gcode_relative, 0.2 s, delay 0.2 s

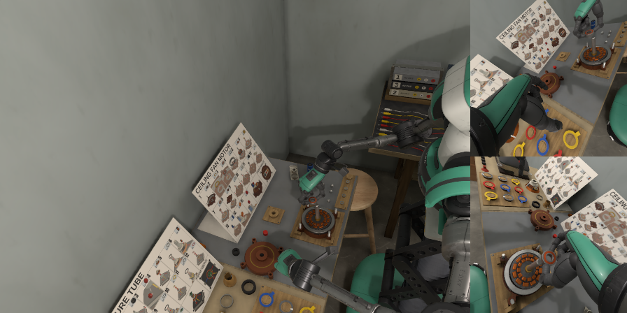R 429 13 138, -12 12 -99, 71 71 0, 18, tips 17 24 107, 17 68 108, 6 45 63, -10 42 56, -22 42 51. L 399 322 187, -11 -14 -98, -82 58 1, 55, tips 15 1 124, 15 -94 125, 6 -43 74, -10 -40 66, -22 -39 59. Base. Camera 238 836 1235, 37 -62 -70, -91 -39 -13

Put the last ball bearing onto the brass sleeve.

T1 G91 G1 X0.0 Y0.0 Z0.0 A0.0 B0.0 C0.0 S2.5
T1 M100 (ring) 0.3 0.9 0.2
